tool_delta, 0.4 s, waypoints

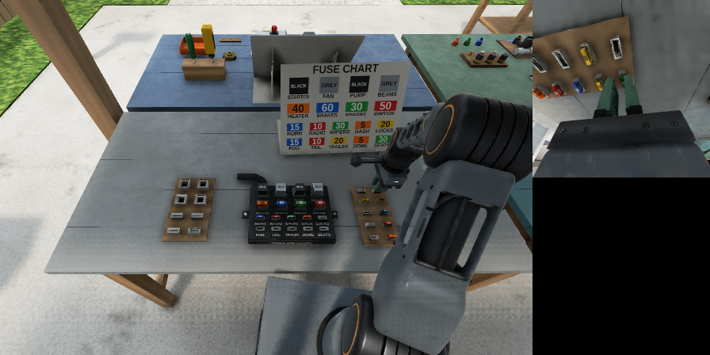R 354 653 448, 0 100 0, 0 0 100, 14. Base. Head 8 54. Camera 703, 0 81 59, 100 0 0

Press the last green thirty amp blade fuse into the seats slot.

R496502503500499500500 B500500500 E500500
